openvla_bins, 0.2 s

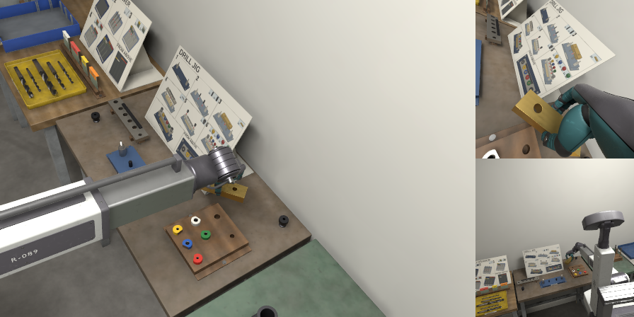R -47 75 1260, -13 70 71, 26 -66 70, 36, tips 15 20 122, 23 71 123, 7 72 123, -8 28 64, -17 31 56. Base. Camera 1093, 9 -68 -72

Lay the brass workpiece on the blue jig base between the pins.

100 112 130 139 84 77 59 128 128 128 128 128 128 128 128 128 128 128 128 128 128 128 128 128 128
